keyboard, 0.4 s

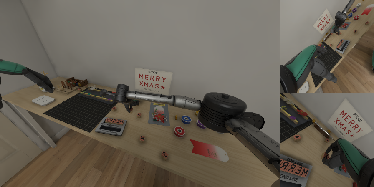R -57 390 436, 1 100 8, 26 -8 96, 10, tips 15 29 124, 16 65 125, 7 44 64, -10 41 57, -22 41 52. L -364 174 250, 0 100 0, -63 0 -77, 96, tips 15 12 123, 21 -106 124, 4 -106 125, -13 -107 122, -28 -104 102. Base. Head -5 26. Camera 475, 1 54 84, 100 -1 0

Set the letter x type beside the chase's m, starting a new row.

R> a49 f12 s72 i2 q3 l1 x10 middle 0 1 -1 ring -1 1 -1 little 0 1 -1
